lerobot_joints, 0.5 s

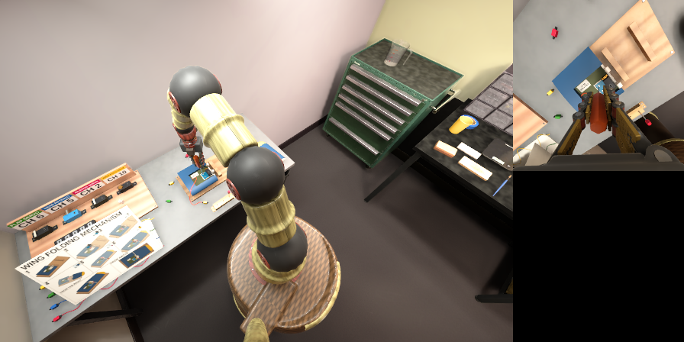R joints 17 30 35 79 2 36 -146, 612 -171 155, -1 2 -100, -80 -60 -1, 21. Torso joints 419. Base. Camera 21 134 1046, 31 -42 -85, -80 -59 0
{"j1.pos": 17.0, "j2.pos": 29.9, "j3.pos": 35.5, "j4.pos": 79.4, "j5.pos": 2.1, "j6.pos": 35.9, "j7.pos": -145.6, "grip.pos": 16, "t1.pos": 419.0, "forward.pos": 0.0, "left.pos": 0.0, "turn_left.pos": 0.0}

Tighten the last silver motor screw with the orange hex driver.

{"j1.pos": 17.1, "j2.pos": 29.9, "j3.pos": 35.8, "j4.pos": 79.7, "j5.pos": 2.0, "j6.pos": 34.7, "j7.pos": -129.7, "grip.pos": 9, "t1.pos": 419.0, "forward.pos": 0.1, "left.pos": 0.0, "turn_left.pos": 0.0}
